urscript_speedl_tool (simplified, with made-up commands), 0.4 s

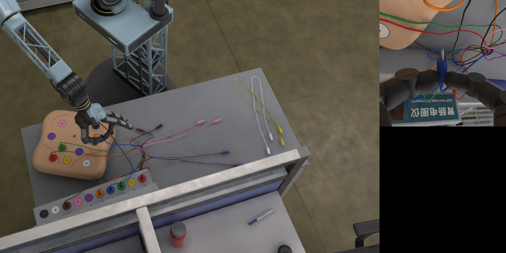R -246 1622 813, 36 88 -30, 81 -14 57, 5, tips 0 -16 158, 30 112 167, 0 12 161, -30 111 167. Base. Camera 1811, 5 88 48, 100 -6 0

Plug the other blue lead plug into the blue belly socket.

speedl(in_tool([0.042, -0.122, -0.041, -0.38, -0.38, -0.52]), a=5)
rq_move(255)
set_thumb([0.000, 0.000, 0.000])
set_index([0.000, 0.000, 0.000])
set_middle([0.000, 0.000, 0.000])
set_ring([0.000, 0.000, 0.000])
set_base([0.000, 0.000, 0.000])
